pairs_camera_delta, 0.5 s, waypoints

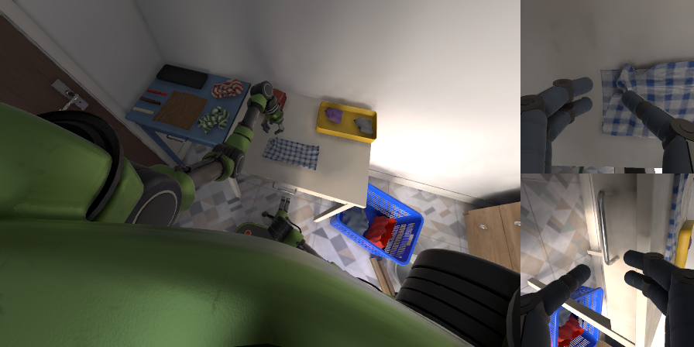R 117 151 860, 25 -49 83, 18 -82 -54, 34, tips 0 -26 145, 12 25 147, -12 25 146. L 63 -228 925, -4 38 93, 91 40 -13, 29, tips 0 24 145, 12 -23 146, -12 -22 147. Base. Camera 1610, 0 -39 -92

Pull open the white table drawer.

R: position x=+15 y=-36 z=+80 rotation rx=+10.3 ry=+3.2 rz=-1.3 grip=+1 thumb thumb_x=+0 thumb_y=+0 thumb_z=+0 index index_x=+0 index_y=+0 index_z=-1 middle middle_x=+0 middle_y=+0 middle_z=+0 | L: position x=+0 y=+0 z=+0 grip=+1 thumb thumb_x=+0 thumb_y=+0 thumb_z=+0 index index_x=+0 index_y=+0 index_z=+0 middle middle_x=+0 middle_y=+0 middle_z=+0
